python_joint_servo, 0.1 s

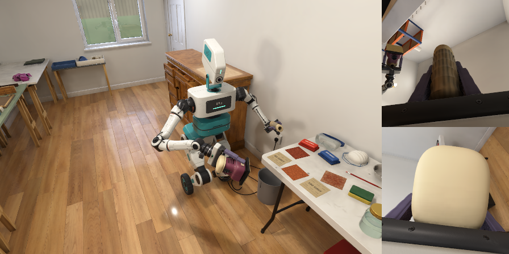R joints 43 50 -37 106 -123 35 93, 646 -171 875, 80 53 -28, -18 -23 -96, 98. L joints -50 46 16 99 19 73 -8, 332 390 817, 72 -44 54, 10 84 54, 46. Torso joints 175. Base. Camera 1350 -732 1669, -79 33 -52, 41 91 -4
right.servo_j([0.751, 0.876, -0.652, 1.856, -2.146, 0.618, 1.616])
right.gripper.move(0.098)
left.servo_j([-0.865, 0.795, 0.273, 1.734, 0.330, 1.274, -0.148])
left.gripper.move(0.046)
torso.move(0.175)
base.move(0.000, 0.000, 0.000)

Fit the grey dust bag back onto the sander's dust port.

right.servo_j([0.756, 0.880, -0.650, 1.863, -2.147, 0.627, 1.621])
right.gripper.move(0.088)
left.servo_j([-0.823, 0.844, 0.305, 1.833, 0.296, 1.136, -0.208])
left.gripper.move(0.045)
